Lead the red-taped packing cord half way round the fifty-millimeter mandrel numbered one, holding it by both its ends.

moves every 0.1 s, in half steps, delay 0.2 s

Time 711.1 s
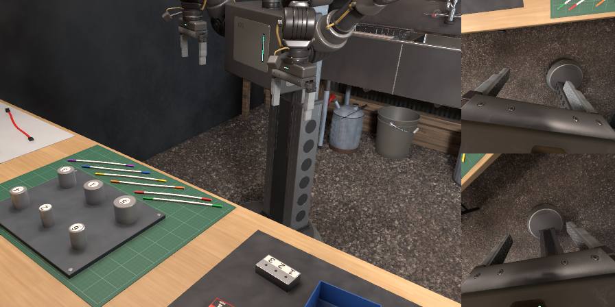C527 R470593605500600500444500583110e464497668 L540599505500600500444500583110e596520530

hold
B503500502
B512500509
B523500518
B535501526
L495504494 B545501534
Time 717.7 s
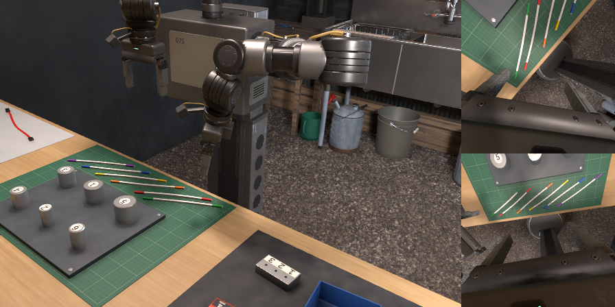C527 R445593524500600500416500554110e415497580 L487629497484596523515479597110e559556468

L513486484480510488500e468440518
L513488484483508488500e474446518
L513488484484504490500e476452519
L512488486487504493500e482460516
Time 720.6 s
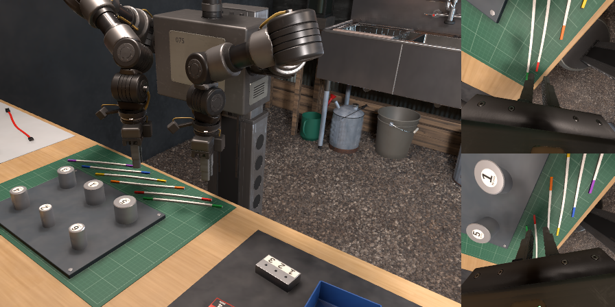C527 R439642505500600500497500600020e405535547 L486644496500600500524500597017e533545469

R498552497500508500500 L500546503
R500534500e495534491 L500532503
R501516502e492520496 L501516502
L500506500
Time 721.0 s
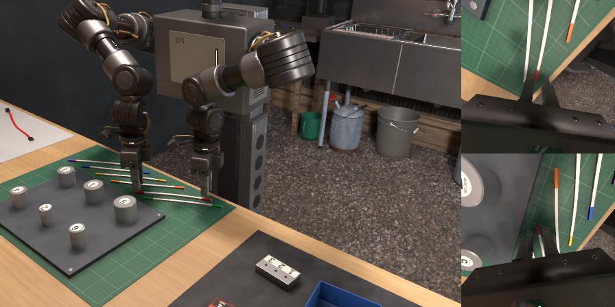C527 R438655503500600501507499600020e403550542 L486656496500600500524500597017e529555466

hold
R498500501
hold
hold
R500500500 L498500501
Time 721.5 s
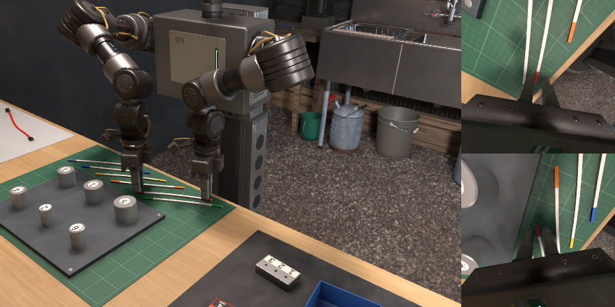C527 R438657503500600500507500600020e403552541 L486657496500600500524500597017e529557466

R502504499 L498504501
R503506500500502500500 L497506500500498500500
R503508500500504500500 L499508498
R503508500 L499508498501498502500
R502510499 L498510501
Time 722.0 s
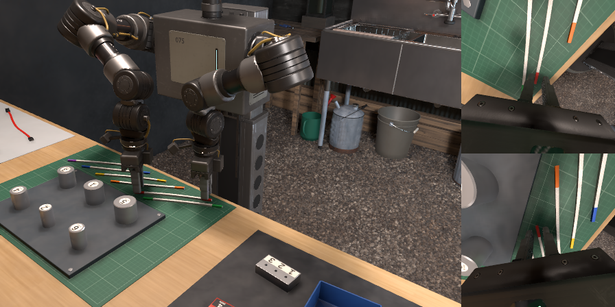C527 R439658503500600500508500600020e403553541 L486658496500600500524500597017e528557466

R500512500e495518497 L500510500500498500500
R500512500e490522497 L500512500
R498512501e490524497 L500512500
R500512500 L498512501
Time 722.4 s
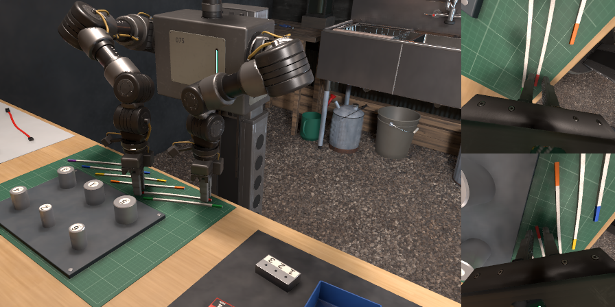C527 R439660503500600500509500600020e403555540 L486660496500600500522500597017e528559466

R500498500 L500500500
hold
hold
hold
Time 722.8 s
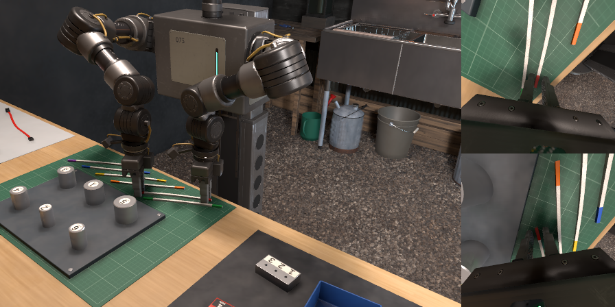C527 R439661503500600500509500600020e402558540 L486661496500600500522500598017e528560465

hold
R500500500
hold
R500500500
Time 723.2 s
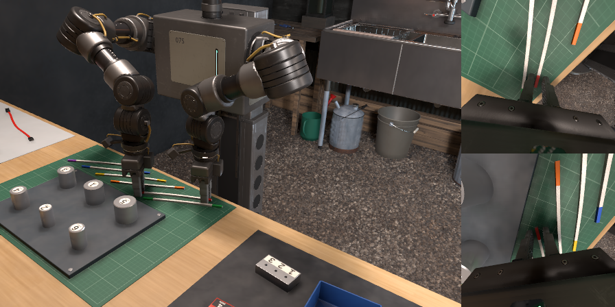C527 R439661503500600500509500600020e401558540 L486661496500600500522500598017e528560465

R500498500498500501480 L498498501500500500484
hold
hold
L501500502
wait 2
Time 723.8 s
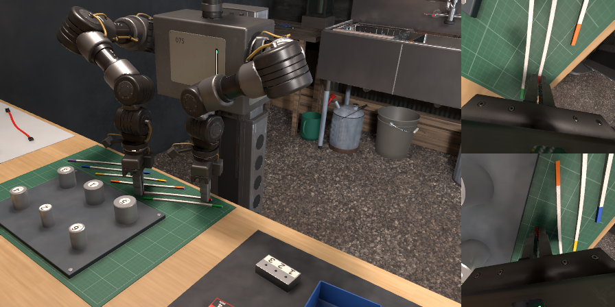C527 R439660503500600500509501600005e402557540 L485660496500600500522500598005e528560465

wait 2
R498482501500502500500 L499482498
R497464502500506500500 L498464497
R492448503500514500500 L492448493498498501500
R488446507502524499500e487460516 L488446491500494500500
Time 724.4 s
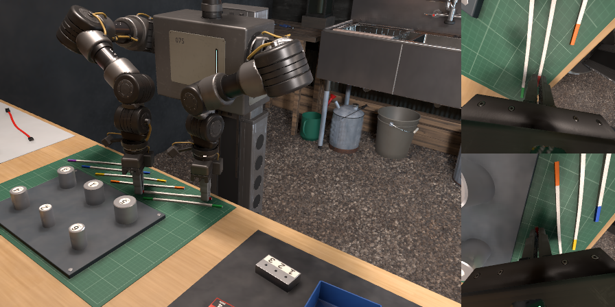C527 R439658503500600500510501600005e401557540 L485658496500600500522500598005e528559466

R482446506502534499500 L479446486500492500500
R477450506500538500500 L472450484500492500500
R471456505501538502500 L465454482499492498500
R467460503502538499500 L460458478499492498500
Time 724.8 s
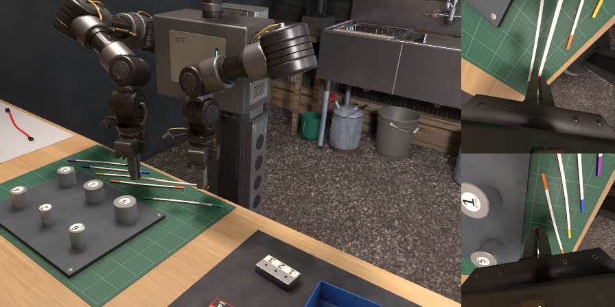C527 R436648504500600500527500596005e398549543 L482648494499600500518500598005e530551467

R464466503502538499500 L454466477500492500500
R461470503500540500500 L450470478500492500500e471478512
R457476501501540502500 L447476478500492500500e463480514
R455478497501538502500 L441478477500492500500
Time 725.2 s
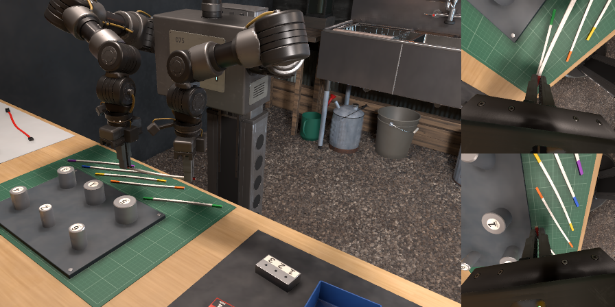C527 R430640505501600500552500585005e393545547 L474640489500600500513500599005e527545470

R452482497500538500500 L439484477500492500500
R452486497500538500500 L434486478500492500500
R449490497500540500500 L431490478498492501500
R448494495500538500500 L431492478498492501500
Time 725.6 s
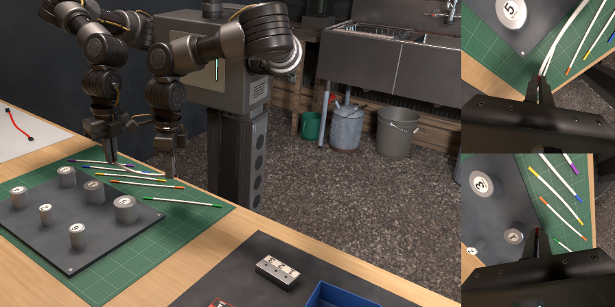C527 R421636504500600500573500568005e387543550 L462636485500600500507500600005e519542472

R447496494500538500500 L430494476498492501500
R448496492500538500500 L429496477500492500500
R448498492501538502500 L429498477500492500500
R449500494500538500500 L429500477498492501500
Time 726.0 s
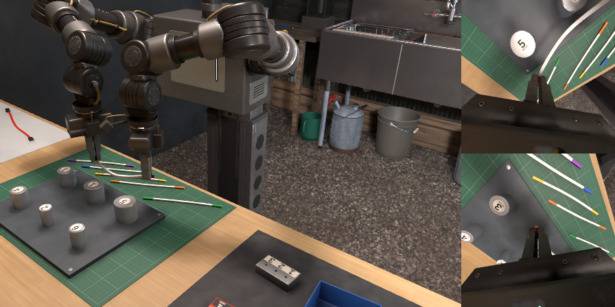C527 R410635503501600500589499546005e381544553 L448634480500600500502500600005e508543475

R451502493500538500500 L430502479498492501500e435508531
R453502492498538501500 L431502480498492501500
R459502494500532503500 L439500484
R468502495500524500500 L453500489500496500500
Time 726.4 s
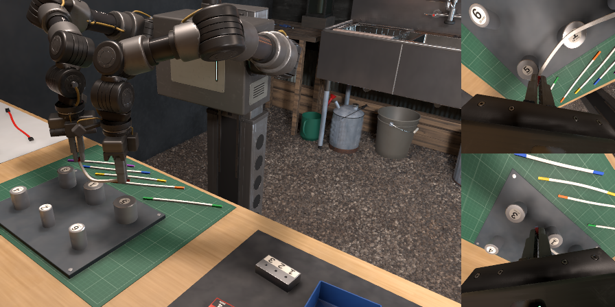C527 R400635502501600501598499521005e377546556 L434634476500600500496500600005e494545480

R482500496500512500500 L475500494
L492500496498498501500
hold
hold
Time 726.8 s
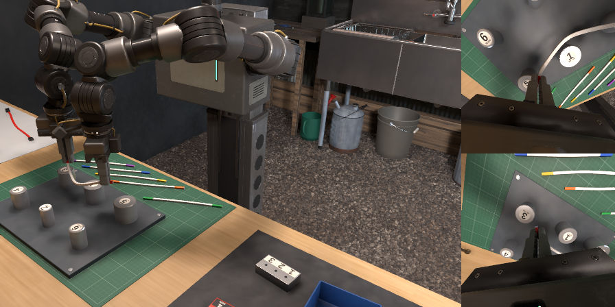C527 R394635501501600500600499507005e375548556 L426634474500600500493500600005e485547486

hold
hold
R504508499500512497500 L498508504503490500500
R509518495501522494500 L496518508506480501500
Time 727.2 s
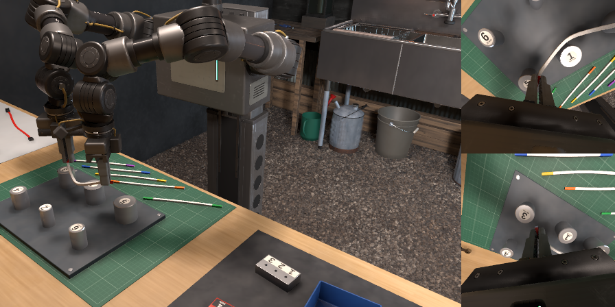C527 R395635501500600500600500507005e375548556 L426634473500600499493501600005e485547485

R515528493500530490500 L494530512511470501500
R518534494499534488500 L494536515514464502500
R522538495498538484500 L494538518515462503500
R523538497496536482500 L495538522515464506500
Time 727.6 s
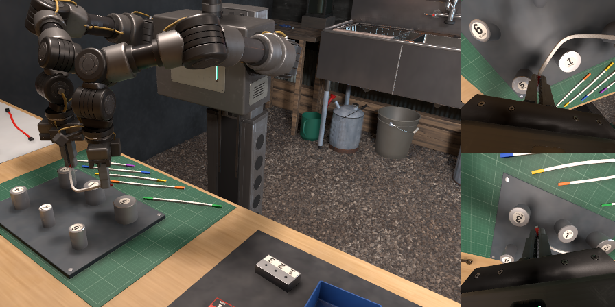C527 R397640500506600500599494488005e373553556 L425640476498600506475494597005e485553483

R527538499494536482500 L498540527519464508500
R530538502494534482500 L499540528520464510500
R534538504491534479500 L499538531520466512500
R537536504488534479500 L500536536518468514500e550546466
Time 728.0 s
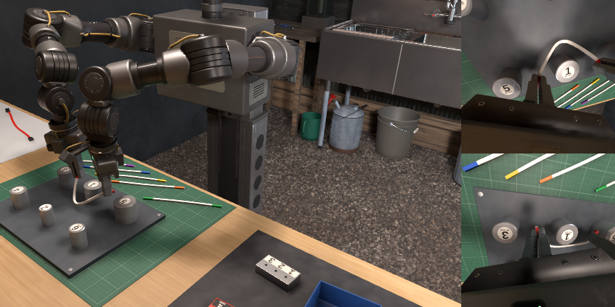C527 R401647499516599494593483467005e368560557 L424647480492599515454483587005e488560479

R539530507488534479500 L504530540520468515500
R543524512487532480500 L505524545520468515500
R543518512489530483500e471538528 L506518543517470515500
R539510510489526486500 L505510539513474513500
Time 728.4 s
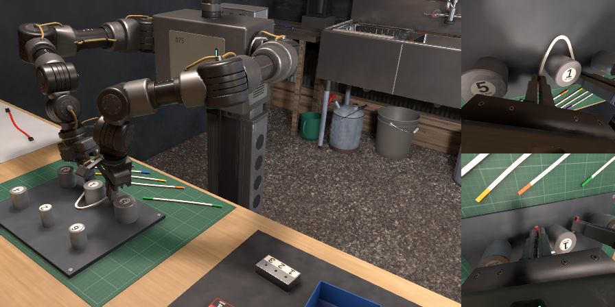C527 R409653500527595483579468448005e360571563 L424653487479595524438468572005e497570473

R527506509493518491500 L505504529507480509500
R518504506495512494500 L504502518505488506500
L500500510
L501502504503498500500
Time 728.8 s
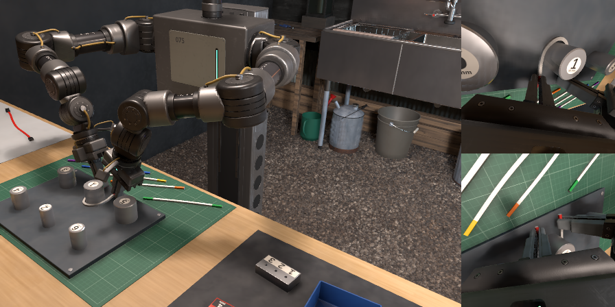C527 R416655502531591472567458439005e356578568 L425655494467591527430458558005e507578468

L501500502
hold
hold
hold
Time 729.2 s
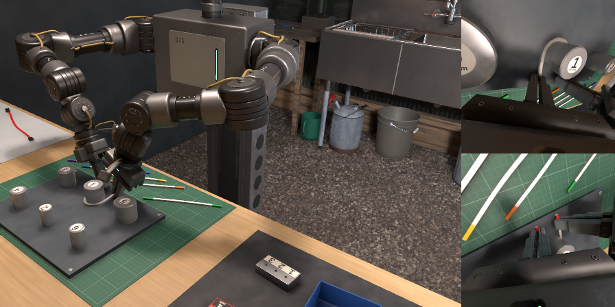C527 R416656502531590471566457438005e355579568 L425656494466590528430456556005e509579468

R501498502500500500510 L501498502499500498510
R501496502
hold
R500496503 L502496499
R494482505 L506480495
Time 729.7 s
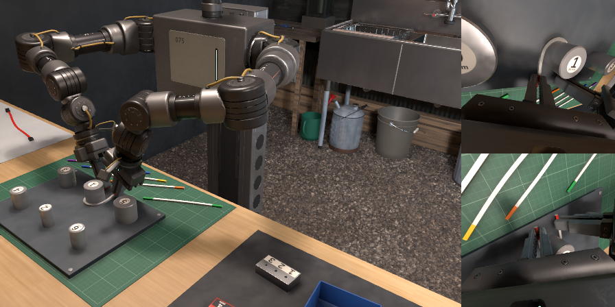C527 R416655502531590471566457438015e355579568 L425655495467590527429457556014e508579468

R487462510500500500507 L513462490500502500507
R479438522502496503500 L525438483498504497500
R474422531505492506517 L534422478495508494517
R473418539510486513500 L540418476490514490500e509420505
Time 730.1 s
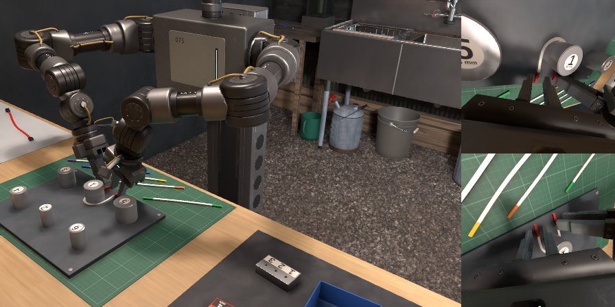C527 R415652503531590471566457438022e354576569 L427652494467590527430457556022e510577467

R472426542512482516517 L544426478486520486517
R478440537515480516500 L542440482485520484500
R482454532515480516507 L534454486485518484507
R486468524511484514500 L525470490487516487500
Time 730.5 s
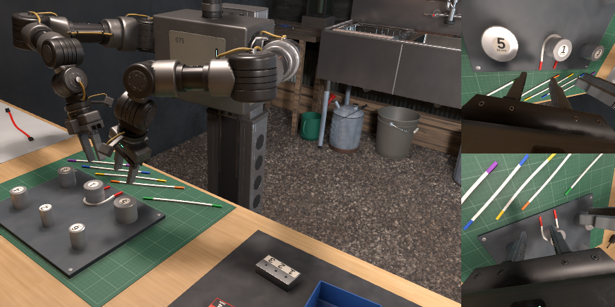C527 R410637511527594478574465442053e353563573 L434637489475594524433465565053e513563468

R491480517509488511500 L518480494491512489500
R495490509 L510490497
L502496499499502498500
L500500500
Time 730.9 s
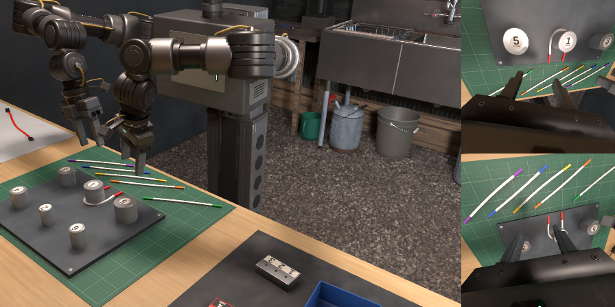C527 R407630516520597488582477448060e356554572 L440629487485597518438477575060e511553470

hold
hold
hold
hold
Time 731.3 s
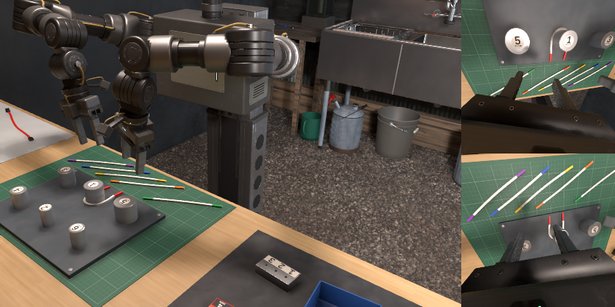C527 R406629516519598489583478449060e356553572 L440629487486597517438478575060e511553471

hold
hold
hold
hold
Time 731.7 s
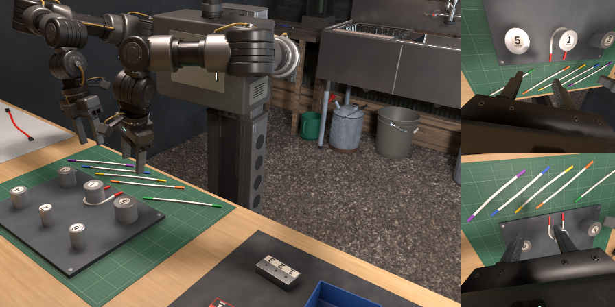C527 R406629516519598489583478449060e356553572 L440629487486597517438478575060e511553471

hold
hold
hold
hold
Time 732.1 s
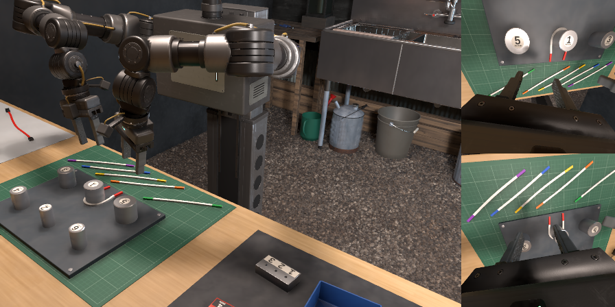C527 R406629516519598489583478449060e356553572 L440629487486597517438478575060e511553471

done
